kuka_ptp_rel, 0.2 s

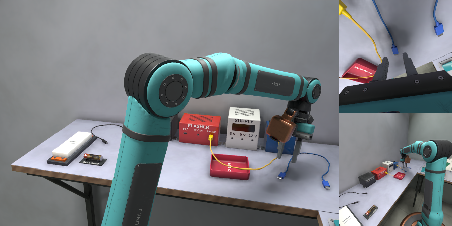R joints 30 10 95 -6 92 163, 592 -326 66, -30 6 -95, -21 -98 1, 36. Camera -344 -370 543, 83 42 -36, 45 -89 0

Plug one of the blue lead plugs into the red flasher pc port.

PTP_REL {A1 0.20, A2 -0.22, A3 2.55, A4 -0.06, A5 -2.35, A6 0.04}
